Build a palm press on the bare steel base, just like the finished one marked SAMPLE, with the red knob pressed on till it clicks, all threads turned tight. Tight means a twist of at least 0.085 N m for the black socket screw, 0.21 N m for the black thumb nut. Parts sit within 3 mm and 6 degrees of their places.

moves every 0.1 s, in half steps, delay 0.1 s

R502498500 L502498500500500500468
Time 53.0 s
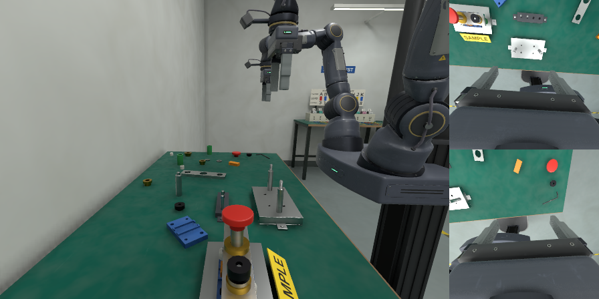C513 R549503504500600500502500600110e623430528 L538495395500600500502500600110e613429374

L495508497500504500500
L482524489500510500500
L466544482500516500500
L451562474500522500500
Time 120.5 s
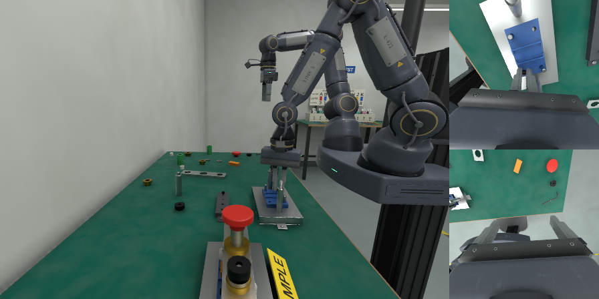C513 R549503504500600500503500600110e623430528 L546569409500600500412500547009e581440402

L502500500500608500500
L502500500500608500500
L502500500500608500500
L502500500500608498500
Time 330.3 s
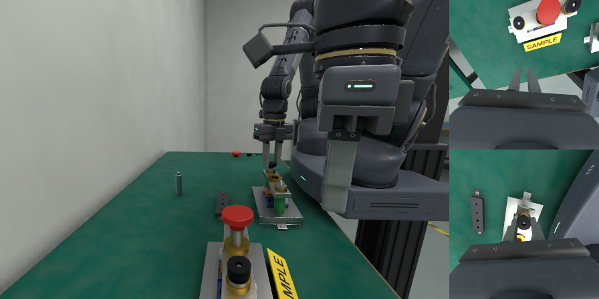C513 R541551417500600500597500524027e572431455 L534527307500600500536500593015e592430345

hold
hold
R502498502500500500510
hold
hold
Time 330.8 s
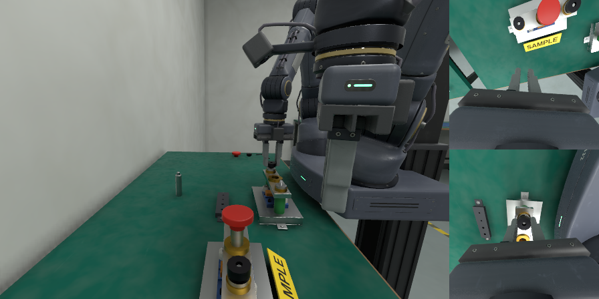C513 R541551417500600500599500513027e573431454 L534527307500600500536500593015e592430345

hold
hold
hold
R500500502500476500500
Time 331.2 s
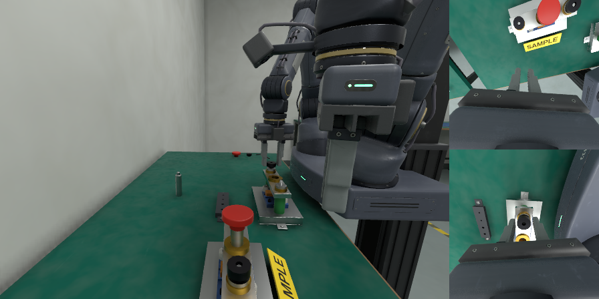C513 R541551417500600500599500513037e573431454 L534527307500600500536500593015e592430345

R500500502500434500500
R502498502498404500500
R502498502498392500500
R502500502500390500500
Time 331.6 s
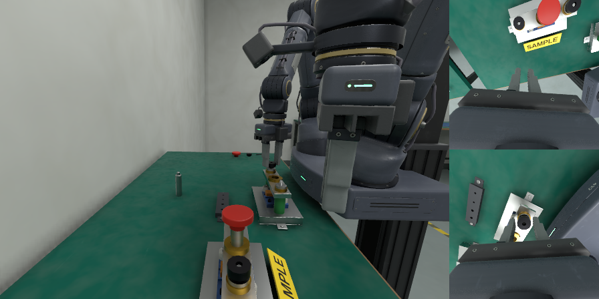C513 R541551417500600500580500560037e569431457 L534527307500600500536500593015e592430345

R500500502500392502500
R502498502500392500500
R502498502500394500500
R502500502500394500500e462512527
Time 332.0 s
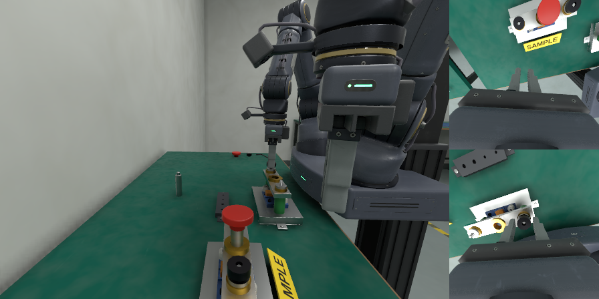C513 R541551417500600500512500599037e563432463 L534527307500600500536500593015e592430345

R502500502500394500500
R500498502500392500500
R500498502500392500500
R502500502500394500500
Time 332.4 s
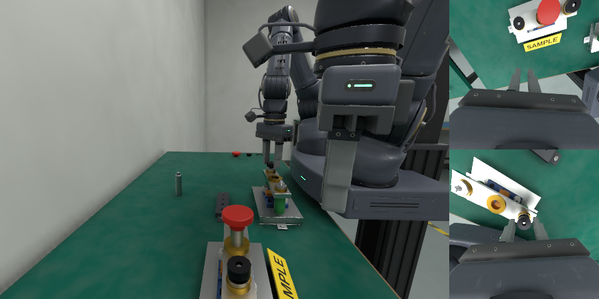C513 R541551417500600500437500578037e555435469 L534527307500600500536500593015e592430345

R502500502500394500500
R503500504500394500500
R503498504500390500500
R502498502500394500500
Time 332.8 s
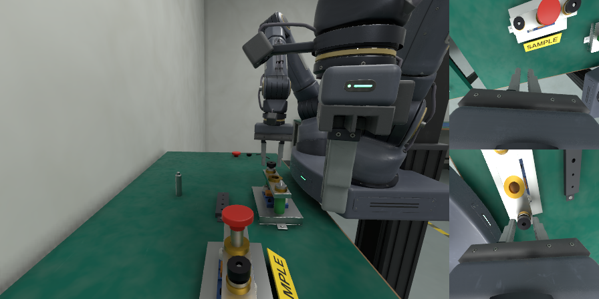C513 R541551417500600500400500510037e549438473 L534527307500600500536500593015e592430345

R502500502500392500500
R502500502500392500500
R502498502500394500500
R502498502500394500500
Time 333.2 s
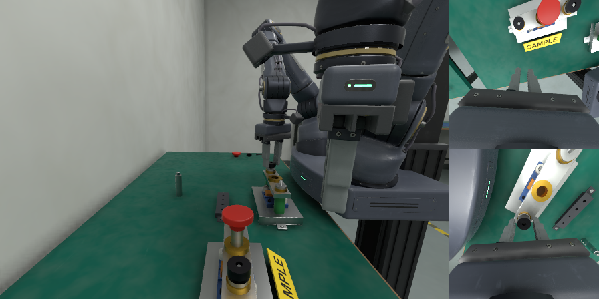C513 R541551417500600500431500428037e541444478 L534527307500600500536500593015e592430345

R502500502498394500500e467530522
R502500502498394500500
R502500502500392500500
R502500502500390502500
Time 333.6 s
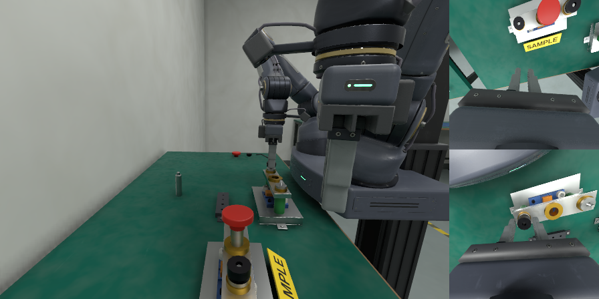C513 R541551417500600500493500400037e536449482 L534527307500600500536500593015e592430345

R500500502500394500500
R502498502500394500500
R500498502500392500500
R502500502500392500500
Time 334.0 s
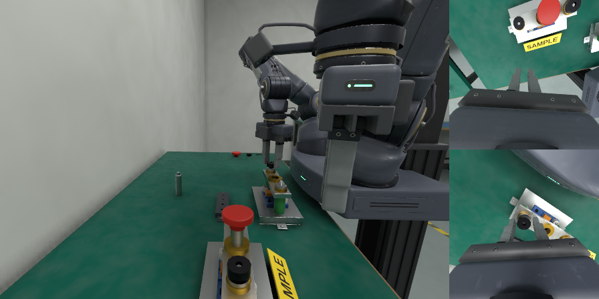C513 R541551417500600500566500425037e531455485 L534527307500600500536500593015e592430345

R502500502500392500500e474538513
R502500502500418500500
R502500502500458500500
hold
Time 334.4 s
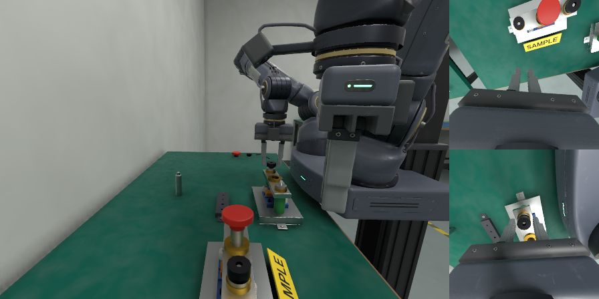C513 R541551417500600500598500482037e526462487 L534527307500600500536500593015e592430345

hold
R500498502498500500463
hold
R502498502500500500500
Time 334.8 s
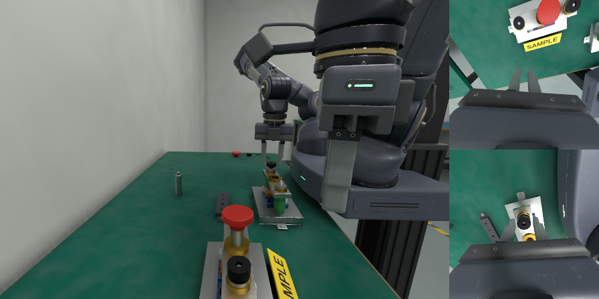C513 R541551417500600500599500484037e526462487 L534527307500600500536500593015e592430345

R502500502
hold
hold
R502500502500508500500
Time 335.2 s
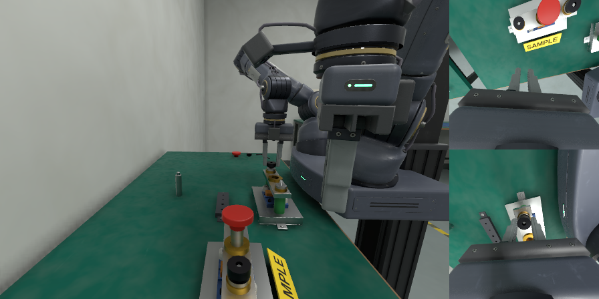C513 R541551417500600500599500484029e526462487 L534527307500600500536500593015e592430345

R502500502500544500500
R502500502500584500500
R502500502500604500500
R502500502500608500500e521472490
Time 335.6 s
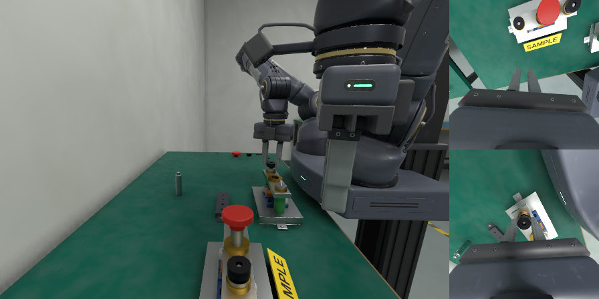C513 R541551417500600500584500445029e528459486 L534527307500600500536500593015e592430345

R502500502500608500500
R502500502500608500500
R502500502500610500500
R502500502500610500500
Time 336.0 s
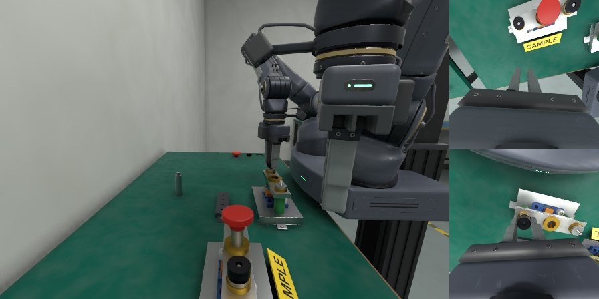C513 R541551417500600500519500402029e533452484 L534527307500600500536500593015e592430345

R502500502500608500500
R502500502500606500500
R502500502500608500500
R502500502500610500500e523478482
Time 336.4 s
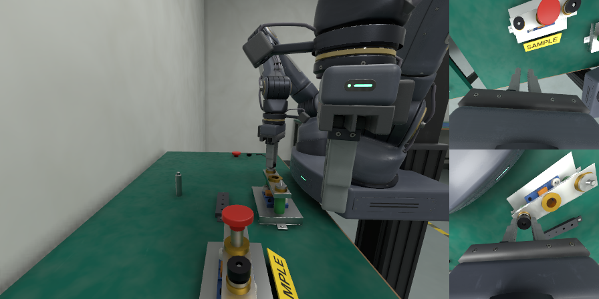C513 R541551417500600500435500424029e541444479 L534527307500600500536500593015e592430345

R502500502500608500500
R502500502500608500500
R502500502500606500500
R502500502500608500500
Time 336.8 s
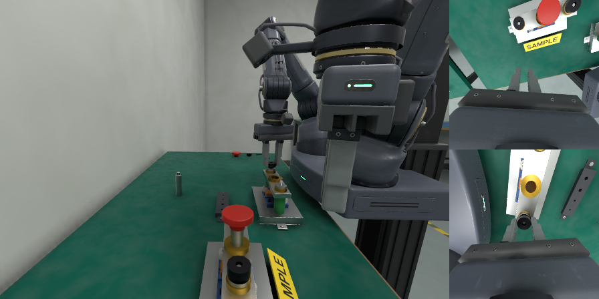C513 R541551417500600500401500483029e545441476 L534527307500600500536500593015e592430345

R502500502500608500500
R502500502500606500500
R502500502500610500500
R502500502500608500500
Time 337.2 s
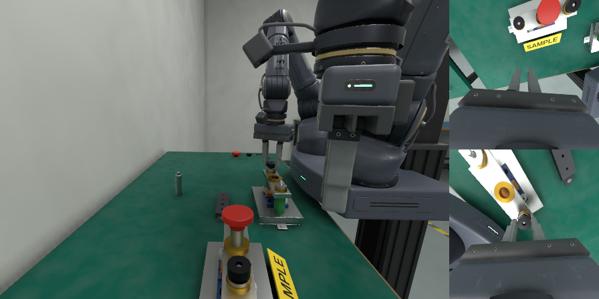C513 R541551417500600500419500559029e551437471 L534527307500600500536500593015e592430345

R502500502500608500500
R502500502500608500500
R502500502500608500500
R502500502500608500500e527492479
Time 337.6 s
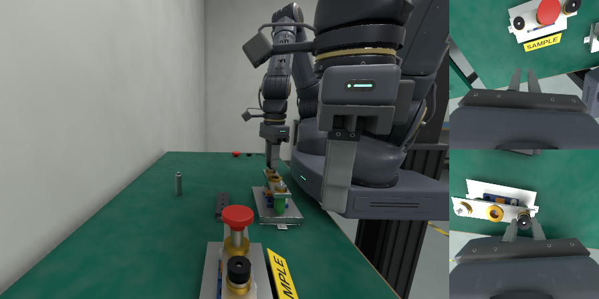C513 R541551417500600500486500599029e558434466 L534527307500600500536500593015e591430345

R502500502500606500500
R502500502500608500500
R502500502500606500500
R502500502500608500500
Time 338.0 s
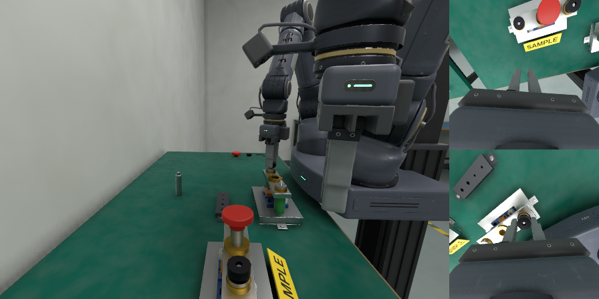C513 R541551417500600500568500573029e566432460 L534527307500600500536500593015e592430345

R502500502500608500500
R502500502500602500500
R502500502500564500500
hold
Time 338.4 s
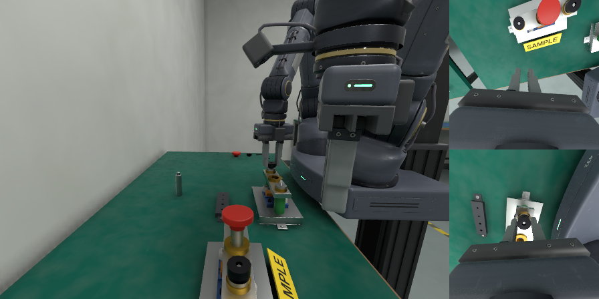C513 R541551417500600500599500515029e572431454 L534527307500600500536500593015e592430345

R502500502500504500500
hold
hold
R502500502500498500510
R502500502500498500508
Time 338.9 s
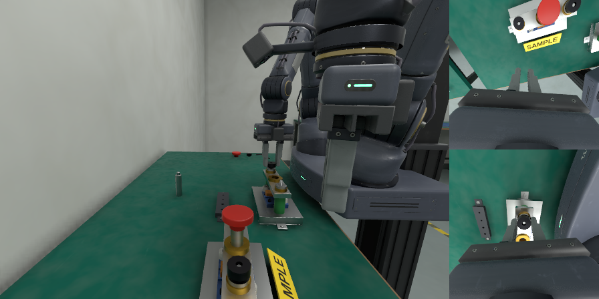C513 R541551417500600500599500513029e572431454 L534527307500600500536500593015e592430345

hold
hold
hold
hold
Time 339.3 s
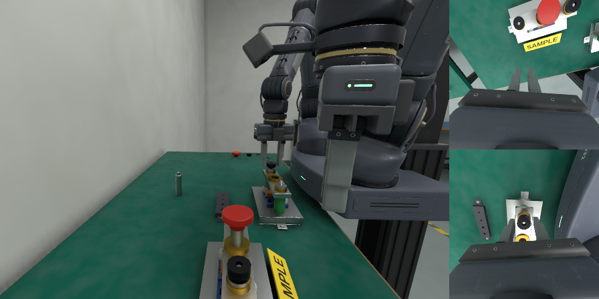C513 R541551417500600500599500514039e572431454 L534527307500600500536500593015e592430345

R500498502500494500500
R500498502500456500500
R502500502500416500500
R502500502500398502500
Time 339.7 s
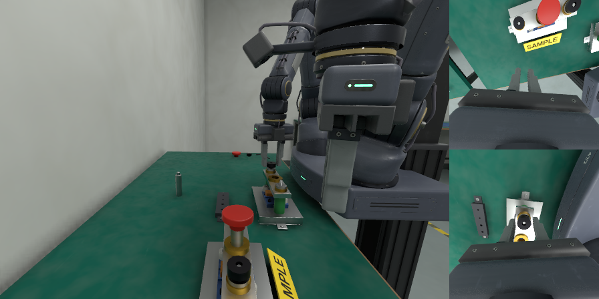C513 R541551417500600500596500527037e571431455 L534527307500600500536500593015e592430345

R500498502500394502500
R500498502500390500500e461508533
R500500502500392500500
R502500502500394500500
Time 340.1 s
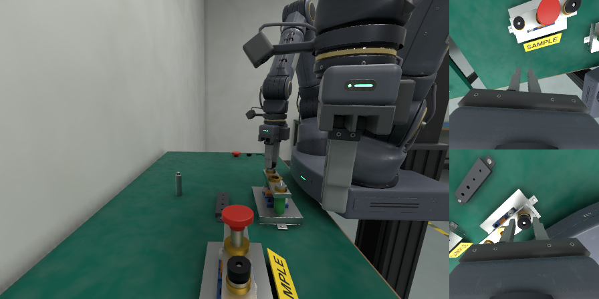C513 R541552417500600500541500591037e562433462 L534527307500600500536500593015e592430345

R504498501500392500500
R502498502500390500500
R500500502500392500500
R500500502500394500500
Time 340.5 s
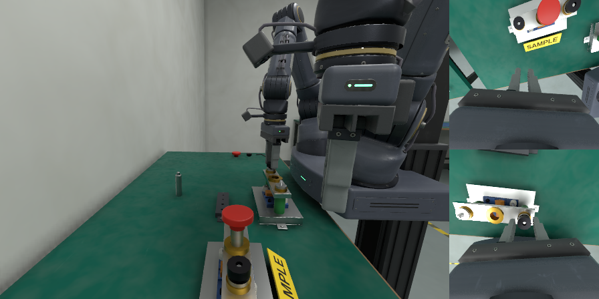C513 R541551417500600500472500596037e558434467 L534527307500600500536500593015e592430345

R502498502500394500500
R503498504500392500500
R503500504500392500500
R502500502500392500500
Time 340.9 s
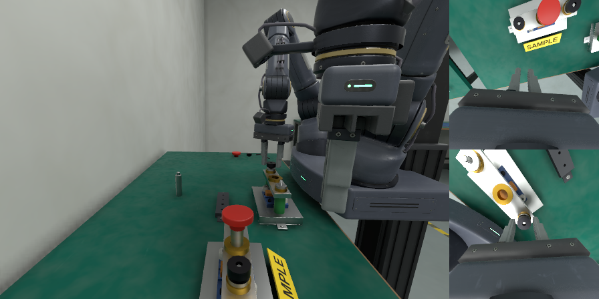C513 R541551417500600500408500538037e549438473 L534527307500600500536500593015e592430345

R502500502500394500500
R502500502500394502500e465522522
R502500502500392502500
R502498502500392500500
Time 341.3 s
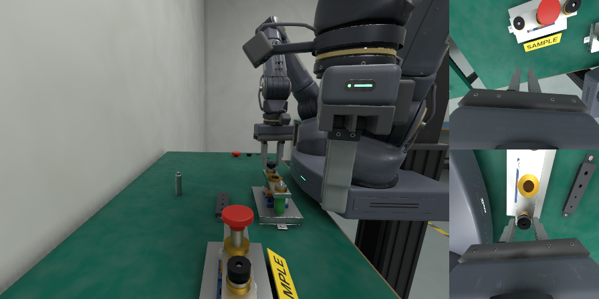C513 R541552417500600500408500461037e543443477 L534527307500600500536500593015e592430345

R502498502500390500500
R500500502500394500500
R502500502500392500500
R502500502500390500500
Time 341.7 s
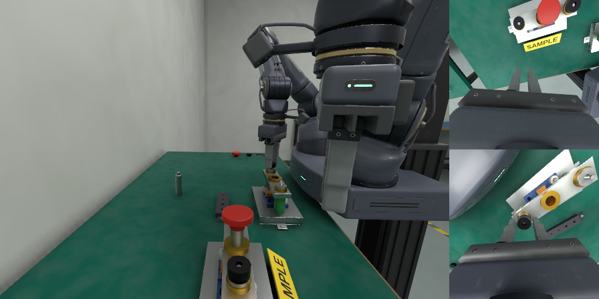C513 R541551417500600500454500411037e538447480 L534527307500600500536500593015e592430345

R502500502500390500500
R500500502500392500500
R500498502500394500500
R502498502500392500500e473536517
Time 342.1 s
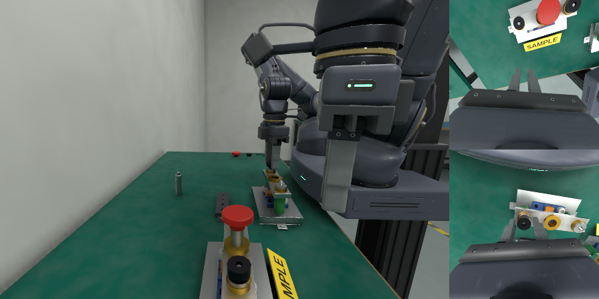C513 R541552417500600500532500405037e532453484 L534527307500600500536500593015e592430345

R502500502500392500500
R502500502500392500500
R502498502500400500500
R502498502498436500500
